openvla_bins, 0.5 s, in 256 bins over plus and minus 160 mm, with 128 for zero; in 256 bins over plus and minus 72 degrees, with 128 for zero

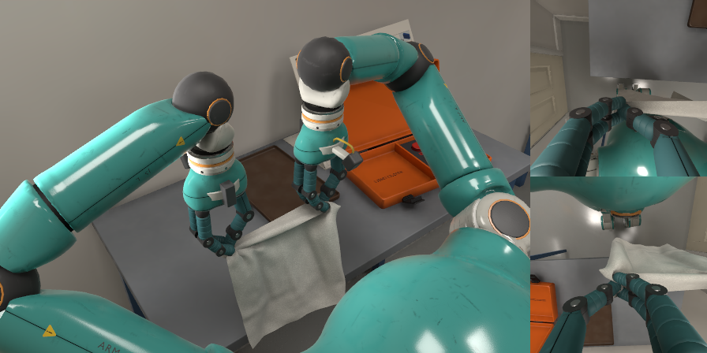R 90 37 780, 5 80 60, -82 37 -43, 0, tips 0 -5 146, 12 1 147, -12 3 147. L -60 99 705, 5 80 60, 82 -38 43, 0, tips 0 7 145, 12 1 145, -12 2 145. Base. Camera 744, -5 -80 -60

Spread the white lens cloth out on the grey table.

126 157 159 128 128 128 0 128 128 128 128 128 128 128 128 128 126 157 159 128 128 128 0 128 128 128 128 128 128 128 128 128 128 128 128
